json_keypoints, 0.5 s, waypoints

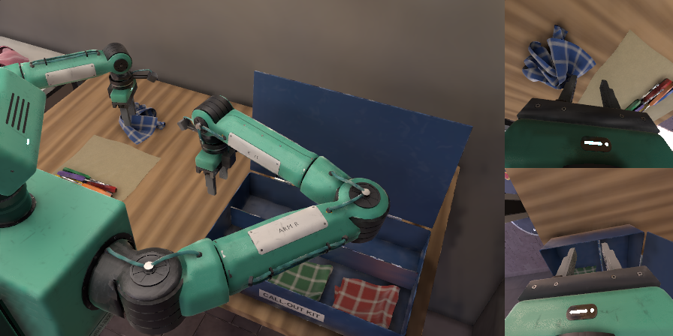R 476 -143 186, 1 0 -100, 100 1 1, 50. L 684 287 100, 0 0 -100, -94 -35 0, 46. Base. Camera -251 -576 1041, 65 31 -69, 43 -90 1
{"right": {"points": [474.6, -142.6, 305.8, 441.0, -142.9, 185.4, 510.8, -142.4, 186.2]}, "left": {"points": [684.3, 287.5, 219.6, 653.3, 275.6, 99.7, 714.9, 298.7, 99.5]}, "base": [0.0, 0.0, 0.000]}

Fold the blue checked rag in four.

{"right": {"points": [474.5, -142.8, 305.7, 440.9, -143.0, 185.4, 510.7, -142.5, 186.1]}, "left": {"points": [685.1, 286.1, 212.1, 656.9, 269.9, 91.9, 714.2, 302.4, 92.2]}, "base": [0.0, -0.1, 0.000]}
